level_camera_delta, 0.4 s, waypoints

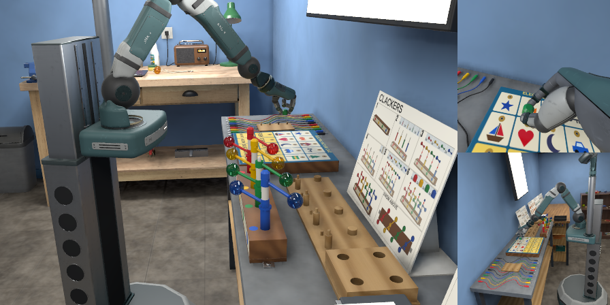R 197 395 1628, 10 88 47, 98 -2 -19, 6, tips 16 31 124, 16 60 126, 6 45 63. Base. Camera 541, -1 32 95, 100 2 0

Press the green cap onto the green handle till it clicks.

R477473348499528501494t502517494i503482494m500500500 B500500500
